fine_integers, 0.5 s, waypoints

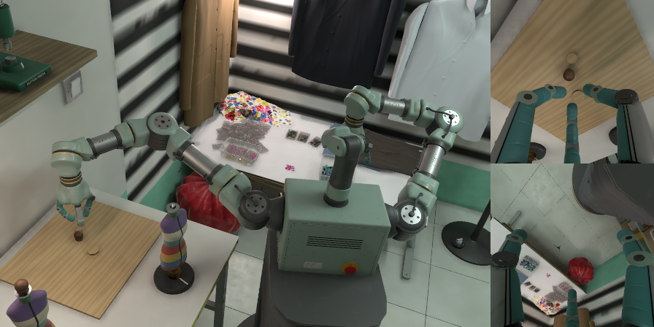R 380 -94 170, 0 0 -100, 0 100 0, 142, tips 0 -82 147, 71 41 147, -71 41 147. L 69 740 101, -1 -1 -100, 86 -51 0, 28, tips 0 27 145, 16 -9 143, -17 -10 143. Base. Camera -988 294 1191, 79 -3 -62, 3 -100 8
38028,-9410,16954,9,-31399,22,14210,0,-8182,14668,7069,4080,14674,-7070,4080,14674,6863,74027,10134,27235,15591,-132,2794,0,2748,14461,1643,-936,14325,-1684,-988,14313,0,0,0

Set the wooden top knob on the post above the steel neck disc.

38038,-9478,16946,7,-31406,5,14210,0,-8180,14669,7068,4079,14675,-7068,4079,14675,7284,75041,9100,27282,15655,-11,4175,0,2915,14636,2529,-1477,14659,-2467,-1410,14647,6,3,-4
